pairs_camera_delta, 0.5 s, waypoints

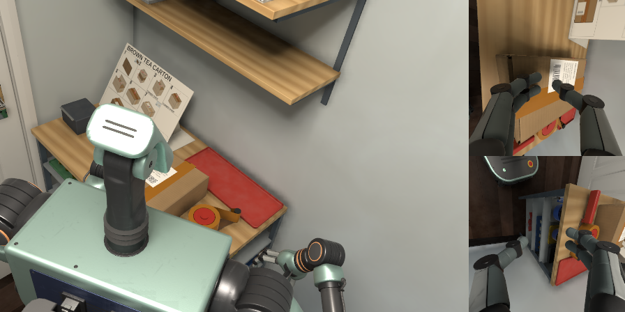R 93 333 1214, -56 39 73, -63 -77 -7, 59, tips 0 -39 145, 12 38 147, -12 38 147. L -317 78 1393, 13 17 98, 57 -82 7, 16, tips 0 17 145, 12 -16 147, -12 -17 147. Base. Camera 1178, 16 -73 -67

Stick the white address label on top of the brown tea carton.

R: position x=-1 y=+0 z=-1 rotation rx=+0.0 ry=+0.1 rz=-0.1 grip=+1 thumb thumb_x=+0 thumb_y=+0 thumb_z=+0 index index_x=+0 index_y=+0 index_z=+0 middle middle_x=+0 middle_y=+0 middle_z=+0 | L: position x=-2 y=+0 z=-2 rotation rx=+0.1 ry=+0.0 rz=+0.0 thumb thumb_x=+0 thumb_y=+0 thumb_z=+0 index index_x=+0 index_y=-1 index_z=+0 middle middle_x=+0 middle_y=+0 middle_z=+0 | base forward=+0 left=+0 turn_left=+0.0
